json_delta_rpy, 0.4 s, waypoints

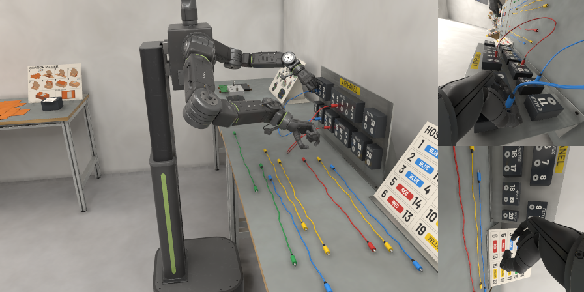R 432 -406 175, 30 -67 -68, 93 35 7, 13, tips 14 21 91, 14 57 92, 6 37 62, -8 34 55, -17 33 50. L 633 187 208, 58 -6 -81, 0 100 -7, 15, tips 14 -19 91, 14 -58 92, 6 -37 57, -8 -35 51, -18 -33 46. Base. Camera 16 -1562 687, 7 92 -38, 99 -10 -5

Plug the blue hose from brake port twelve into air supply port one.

{"right": {"position": {"x": 1.3, "y": -0.5, "z": -0.8}, "rotation": {"roll": 0.1, "pitch": 0.0, "yaw": 0.0}, "grip": 0.17, "thumb": {"thumb_x": -0.1, "thumb_y": 0.0, "thumb_z": 0.0}, "index": {"index_x": -0.5, "index_y": 0.8, "index_z": -0.4}, "middle": {"middle_x": 0.0, "middle_y": 0.0, "middle_z": 0.1}, "ring": {"ring_x": 0.0, "ring_y": 0.1, "ring_z": 0.0}, "little": {"little_x": 0.2, "little_y": -0.1, "little_z": 0.0}}, "left": {"position": {"x": -16.6, "y": 3.9, "z": 15.6}, "rotation": {"roll": 0.1, "pitch": 0.3, "yaw": 0.5}, "grip": 0.17, "thumb": {"thumb_x": 0.2, "thumb_y": -1.3, "thumb_z": -0.2}, "index": {"index_x": -0.1, "index_y": 0.4, "index_z": 0.3}, "middle": {"middle_x": 0.0, "middle_y": 0.2, "middle_z": 3.8}, "ring": {"ring_x": 0.0, "ring_y": 1.4, "ring_z": 2.8}, "little": {"little_x": -0.9, "little_y": 0.1, "little_z": 8.1}}}
